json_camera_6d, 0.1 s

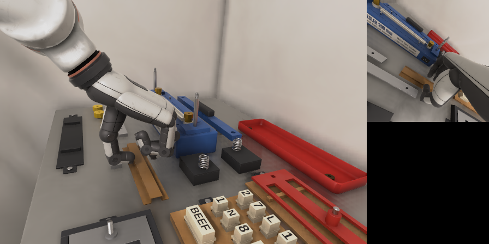R -81 80 462, -5 92 38, 92 -10 38, 13, tips 24 42 154, 25 91 156, 9 62 105, -14 57 94, -30 56 84. Base. Camera 266, 5 -93 -38
{"arm": {"position": [-0.081, 0.080, 0.462], "rotation": [-0.394, -0.367, 0.843, 0.918, -0.103, 0.384], "gripper": 0.013, "thumb": [0.024, 0.042, 0.154], "index": [0.025, 0.091, 0.156], "middle": [0.009, 0.062, 0.105], "ring": [-0.014, 0.057, 0.094], "little": [-0.030, 0.056, 0.084]}, "base": [0.000, 0.000, 0.000]}

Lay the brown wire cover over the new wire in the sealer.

{"arm": {"position": [-0.081, 0.090, 0.466], "rotation": [-0.393, -0.367, 0.843, 0.918, -0.107, 0.382], "gripper": 0.013, "thumb": [0.024, 0.042, 0.154], "index": [0.025, 0.091, 0.156], "middle": [0.009, 0.062, 0.105], "ring": [-0.014, 0.058, 0.094], "little": [-0.029, 0.056, 0.084]}, "base": [0.000, 0.000, 0.001]}
